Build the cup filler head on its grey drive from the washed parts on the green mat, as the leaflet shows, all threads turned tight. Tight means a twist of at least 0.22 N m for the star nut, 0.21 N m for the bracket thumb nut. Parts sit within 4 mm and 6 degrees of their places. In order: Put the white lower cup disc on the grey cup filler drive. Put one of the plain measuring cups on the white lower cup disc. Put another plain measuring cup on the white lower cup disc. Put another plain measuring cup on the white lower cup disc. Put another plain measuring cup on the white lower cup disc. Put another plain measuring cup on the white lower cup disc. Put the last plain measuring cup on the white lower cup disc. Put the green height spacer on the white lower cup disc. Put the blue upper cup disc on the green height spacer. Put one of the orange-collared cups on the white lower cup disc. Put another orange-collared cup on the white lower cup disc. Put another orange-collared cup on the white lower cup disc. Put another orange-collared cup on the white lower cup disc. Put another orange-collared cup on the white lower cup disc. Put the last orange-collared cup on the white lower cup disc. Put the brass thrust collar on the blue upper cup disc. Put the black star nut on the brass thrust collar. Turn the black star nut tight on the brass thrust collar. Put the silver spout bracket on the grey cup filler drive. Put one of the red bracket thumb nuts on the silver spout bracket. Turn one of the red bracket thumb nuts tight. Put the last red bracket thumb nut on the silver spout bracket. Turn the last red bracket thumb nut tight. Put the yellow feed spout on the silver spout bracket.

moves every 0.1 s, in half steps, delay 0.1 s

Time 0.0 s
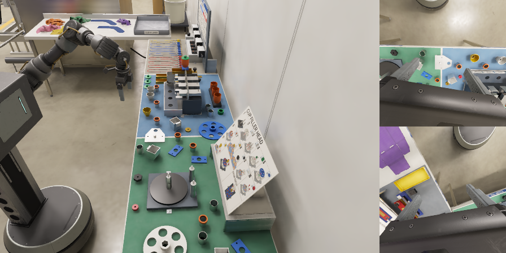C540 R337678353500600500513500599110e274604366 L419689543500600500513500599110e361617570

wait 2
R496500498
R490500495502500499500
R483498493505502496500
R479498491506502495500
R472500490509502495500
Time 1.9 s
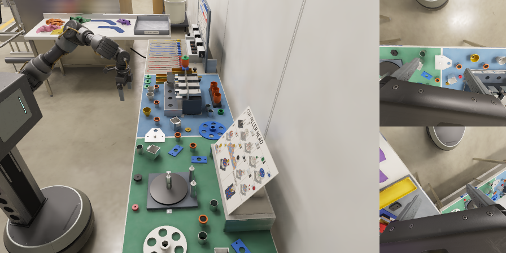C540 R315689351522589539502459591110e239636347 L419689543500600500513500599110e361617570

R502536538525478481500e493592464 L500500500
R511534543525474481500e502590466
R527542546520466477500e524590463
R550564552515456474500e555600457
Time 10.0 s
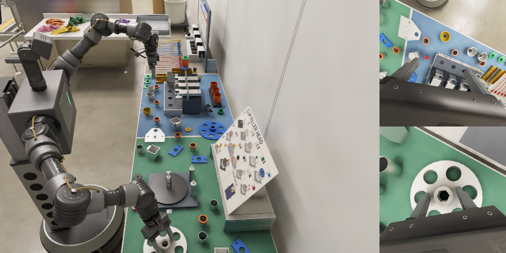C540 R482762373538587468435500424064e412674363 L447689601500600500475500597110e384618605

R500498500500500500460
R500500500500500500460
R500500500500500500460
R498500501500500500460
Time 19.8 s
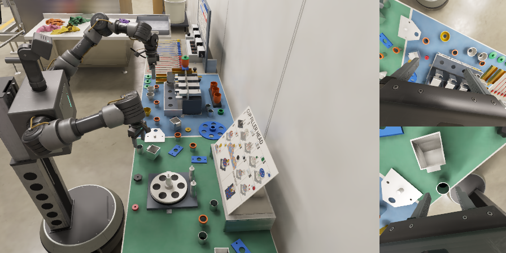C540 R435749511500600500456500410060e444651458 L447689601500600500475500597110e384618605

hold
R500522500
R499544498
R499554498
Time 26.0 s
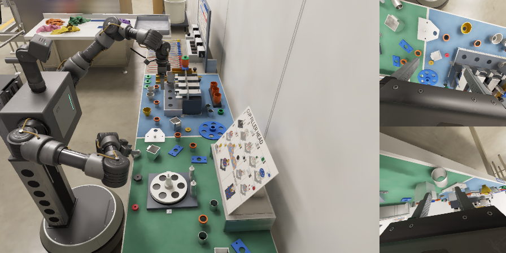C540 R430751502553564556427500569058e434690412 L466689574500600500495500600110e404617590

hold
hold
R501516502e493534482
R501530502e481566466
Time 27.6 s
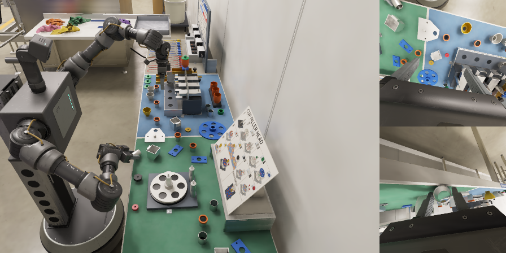C540 R431763502553564556427500569037e423714400 L466689574500600500495500600110e404618590

hold
hold
R499500498
hold
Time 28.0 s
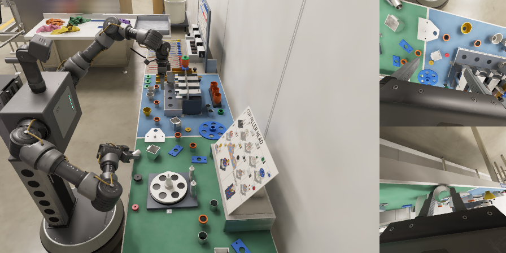C540 R431763502553564556427500569037e423714400 L466689574500600500495500600110e404618590

hold
hold
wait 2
R502472499498496501500
R506444495495492504500
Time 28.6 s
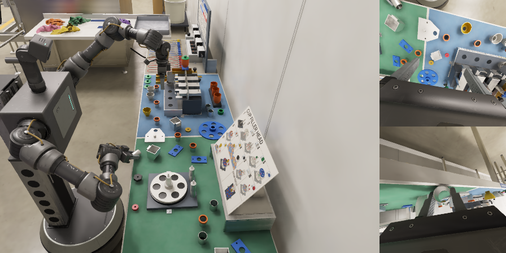C540 R430761502552564556427500568037e425711401 L466689574500600500495500600110e404618590

R521424479482478516500
R537422457466464525500
R549436434450452530500
R552460423441446530500
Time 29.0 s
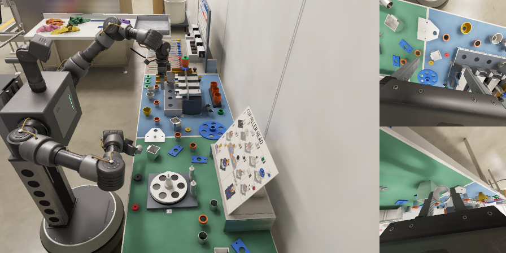C540 R435748497535577553416501554037e432685403 L466689574500600500495500600110e404618590

R557474419437440528500
R560482419435440522500
R561484418432440514500e511412591
R558484415431440507500e503402614
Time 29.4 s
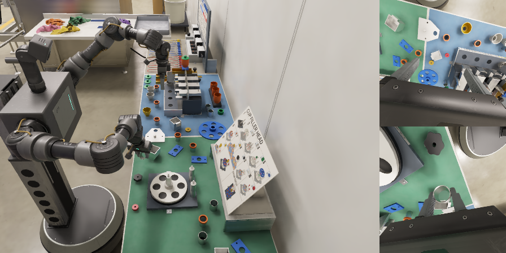C540 R449744478502599516400500510037e432659410 L466689574500600500495500600110e404618590

R556482409432440498500e495406619
R554482403433440490500e485414617
R550482399433440481500e482434598
R547484396435440477500e485458574
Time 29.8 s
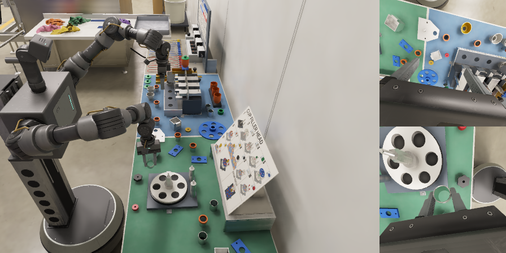C540 R459741460510596472405501468037e430642432 L466689574500600500495500600110e404618590

R541502401442444473500e495490552
R533524416452450473500
R521540445469466479500
R510544472484482490500
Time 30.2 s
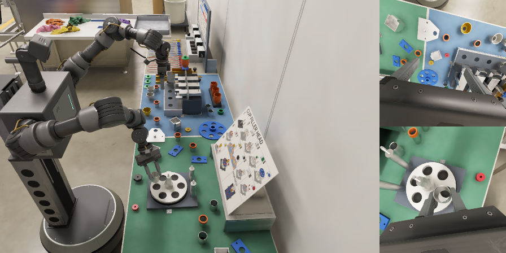C540 R466744443538579451421500439037e431644440 L466689574500600500495500600110e404618590

R503530492493494495500
hold
hold
hold
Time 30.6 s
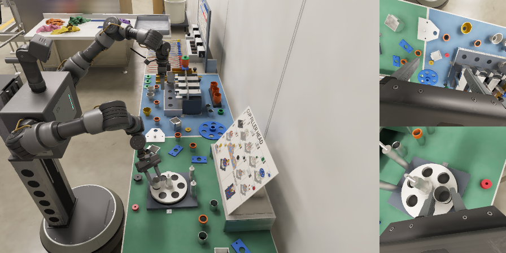C540 R467748442541576450423500437037e432647441 L466689574500600500495500600110e404618590

hold
hold
R500500500
R500502500
R498504501
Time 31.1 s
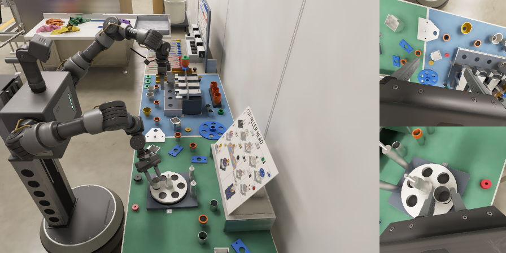C540 R467748442541576450423500437037e432647441 L466689574500600500495500600110e404618590

R498508501
R500510500
R500510500
R500510500
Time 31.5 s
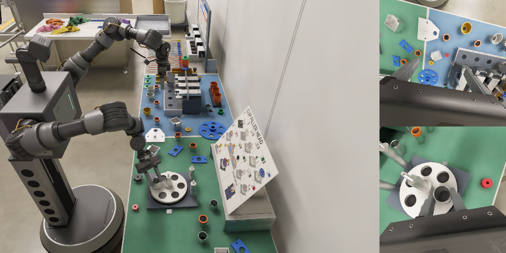C540 R467750442541576450423500437037e432649442 L466689574500600500495500600110e404618590

R497512500
R499512498
R500508500
hold
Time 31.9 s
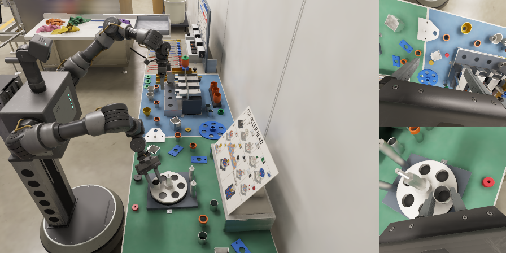C540 R467752442541576450423500437037e433651442 L466689574500600500495500600110e404618590

hold
R500500500500500500510
R500500500500500500509
hold
hold
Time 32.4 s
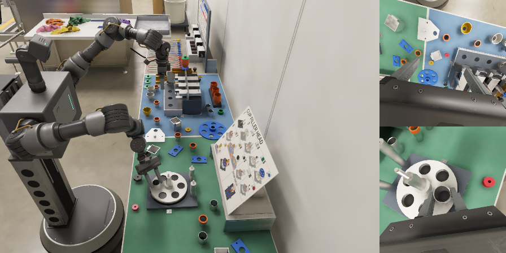C540 R467753442541576450423500437046e433651442 L466689574500600500495500600110e404618590

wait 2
R500470500
R499440496503500503500
R493420474512498511500
R485424447524498522500e464416370
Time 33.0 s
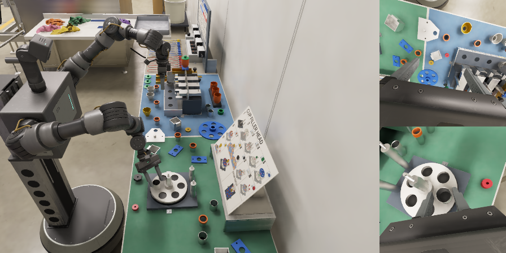C540 R467745442540578451423500436046e430642436 L466689574500600500495500600110e404618590

R478460413540496534500e451442307
R473498396550494542500e443488276
R474516406546496537500e446530301
R481514432535496528500e458548357
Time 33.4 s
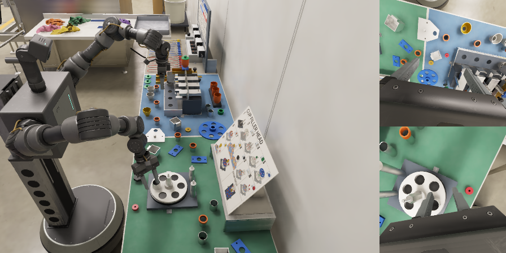C540 R463738427524593472425499434046e423635406 L465689574500600500495500600110e404618590

R488508465519498515500e476536423
Re492514475
hold
hold
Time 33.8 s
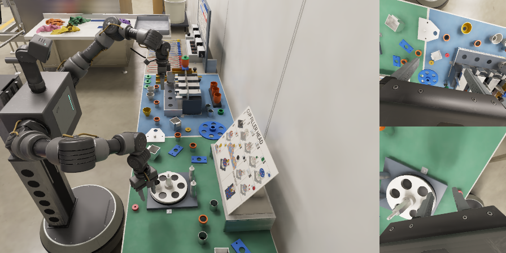C540 R460740418512599488426500433046e417642387 L466689574500600500495500600110e404618590

hold
R500500497
hold
R499498498
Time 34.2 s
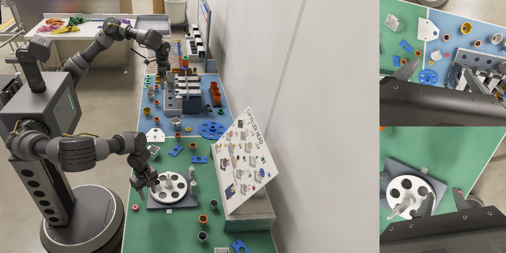C540 R460740418512599487426500433046e417642387 L466689574500600500495500600110e404618590

hold
hold
hold
B503500497
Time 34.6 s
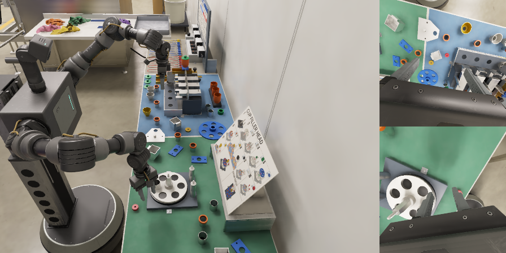C540 R460740418512599487426500433046e417642386 L466689574500600500495500600110e404618590

B513500490
B527500479
R507506496 B540499469
L512506495 B551498461
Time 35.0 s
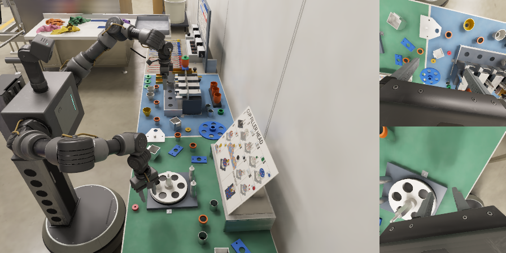C540 R464739413512598487423501436046e421642381 L475688569501600500499500600110e420618586

B557498457
L502500496 B560498455
B558498456
B553498459
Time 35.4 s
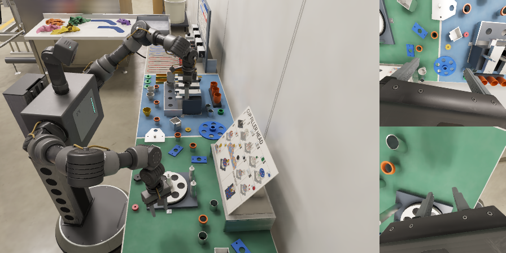C540 R476740396509599486416500445046e428642372 L506689550500600500511500599110e447618575

B544498466
B533499475
L494496502 B519499487
R494494505 L491494508 B510500498
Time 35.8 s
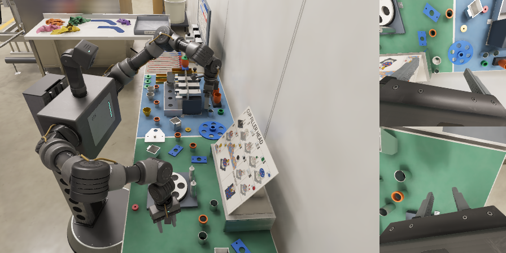C540 R484741380508599485411500455046e434642361 L530689529499600500521500598110e474618561

B514500509
L497498505 B529500519
R508504501 B543501525
R517510498 L519514497 B549501529
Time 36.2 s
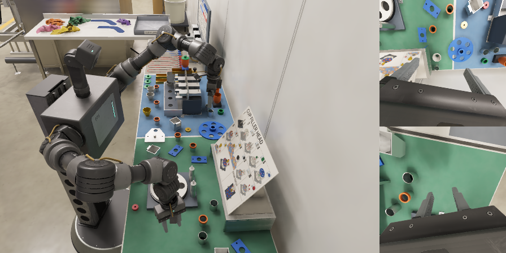C540 R495739382510598485412501452046e452642361 L536687533501600500518500598110e484618563

R511506501500500503500 B546501527
B538500522
B522500513
R485492497 L483490499
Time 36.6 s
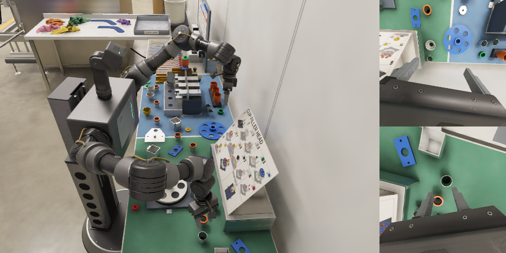C540 R525741388508599485416499446046e476642364 L555690541499600500511500599110e495618568

R485494497
hold
R500500500
hold
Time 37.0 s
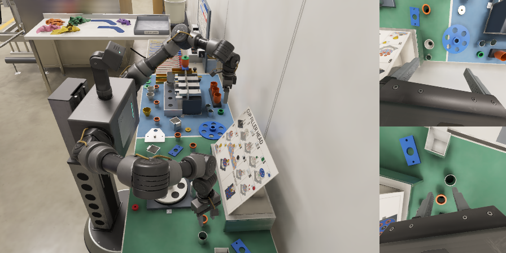C540 R522739389510598486416500445046e476642364 L551687542501600500511500599110e495618568

hold
hold
hold
hold
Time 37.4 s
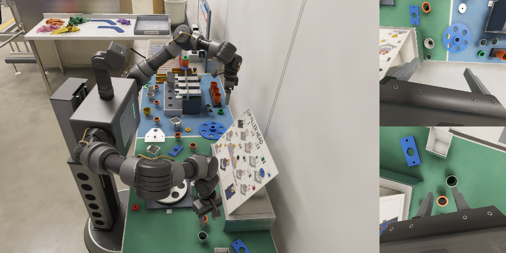C540 R524740388509599485416500446046e476642364 L554689542500600500511500599110e495618567

hold
hold
R498496491505500503500
R490492482511498506500e479514470
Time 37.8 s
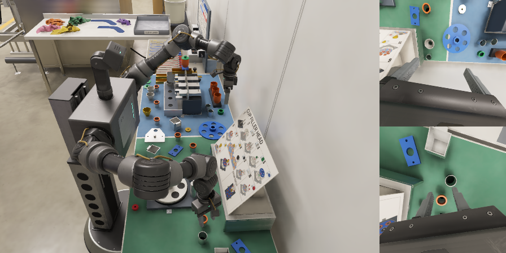C540 R524740388509599485416500446046e476642364 L554689542500600500511500599110e495618567

R484516472518496511500e476546452
R481548466520496514514e481570448
R486558472516498512500e487560461
R495544485508500506500
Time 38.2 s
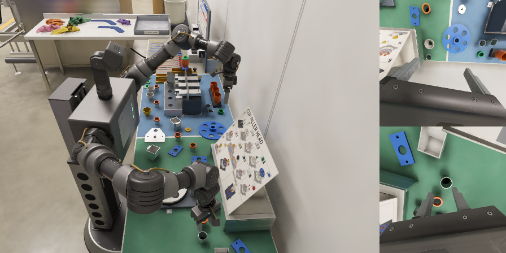C540 R521743384502600496417500444048e472650356 L553689542500600500511500599110e495618567

R497522497
hold
hold
hold
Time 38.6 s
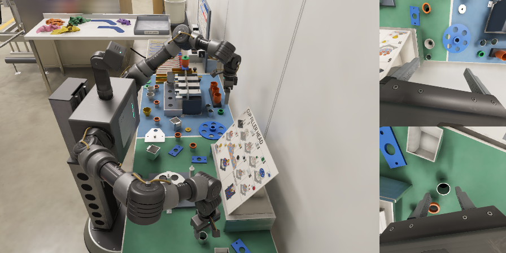C540 R520749382499600500417499444060e472655354 L553689542500600500511500599110e495618567

hold
hold
hold
hold
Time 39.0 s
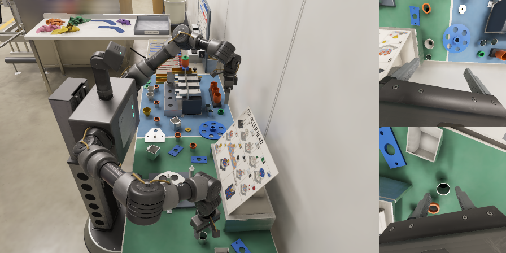C540 R520749381500600500417500444060e472655354 L553689542500600500511500599110e495618567

hold
hold
hold
hold
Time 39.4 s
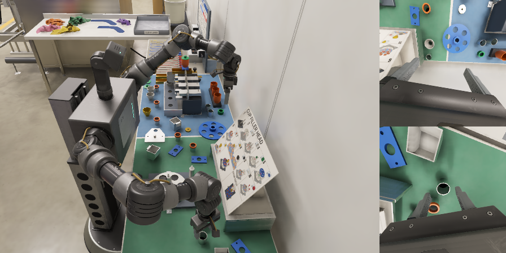C540 R520749382500600500417500444060e472655354 L553689542500600500511500599110e495618567

R500500503
hold
R500500503
hold
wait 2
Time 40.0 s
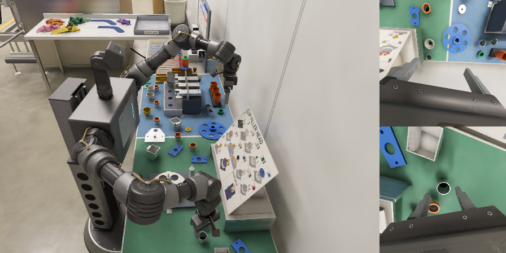C540 R520749382500600500417500444060e472655354 L553689542500600500511500599110e495618567

R500520500
R499542498
R499554498
R499548496
R499530498
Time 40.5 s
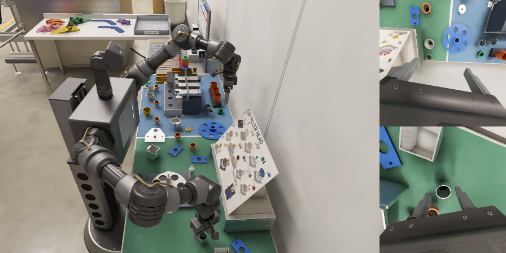C540 R520756382499600500417499444060e474659354 L553689542500600500511500599110e495618567

hold
hold
R500498500500500500460
R500498500500500500460
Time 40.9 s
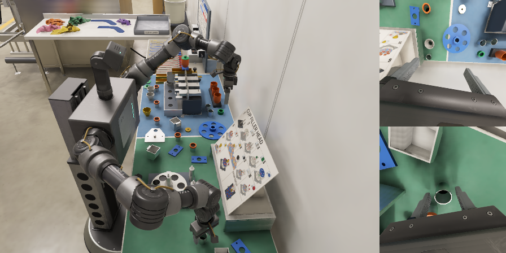C540 R520760382500600500417500444060e474661354 L553689542500600500511500599110e495618567

R500500500500500500460
hold
R500500500500500500460
R500500500500500500490
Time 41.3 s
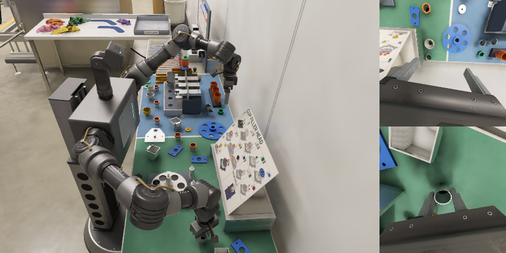C540 R520760382500600500417500444037e474661354 L553689542500600500511500599110e495618567

R500500500500500500490
R500500500500500500490
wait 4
R500474500
R500446500
R498412501
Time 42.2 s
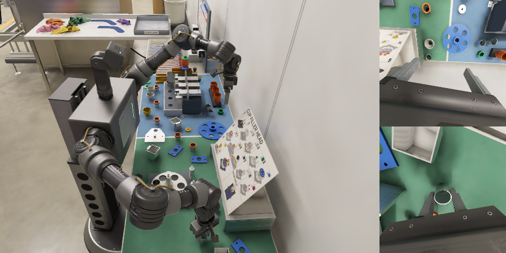C540 R520755381500600500417500444037e473658354 L554689542500600500511500599110e495618567

R497394505
R487394525500498500500
R471414546500496500500
R454452575500494500500
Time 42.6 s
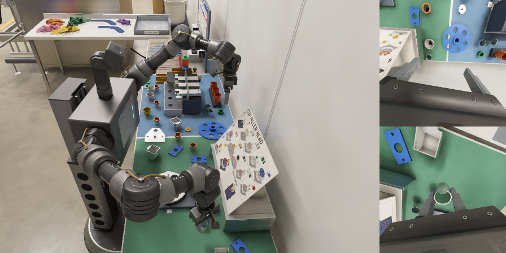C540 R518737385500600500418500443037e470650354 L553689542500600500511500599110e495618567

R442486595501494502500
R437506605500494503500
R437510610501494502500e535490541
R441512612501494502500e543488550
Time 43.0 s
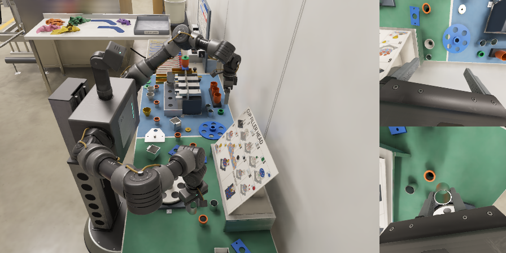C540 R506734406500600499420500439037e473645359 L553689542500600500511500599110e495618567

R445514614501492502500e554492565
R455522619501492502500e565500581
R469528620500494500500e570508596
R483536618501494502500e569518604
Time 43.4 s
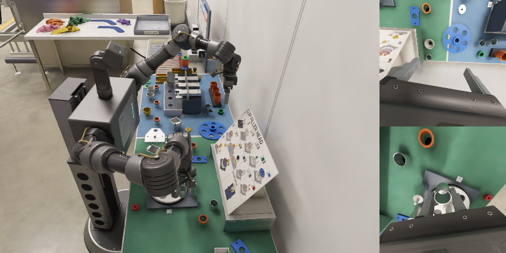C540 R497738426500600499423500436037e482644370 L553689542500600500511500599110e495618567

R494540606501494502500e561526601
R497544576
R499542541502498499500
R501526513
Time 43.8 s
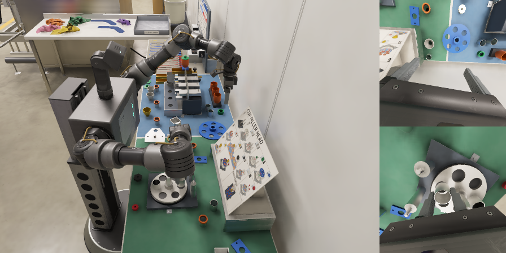C540 R496746445499600499425499434037e494649389 L554689542500600500511500599110e495618567

hold
hold
hold
R498500501
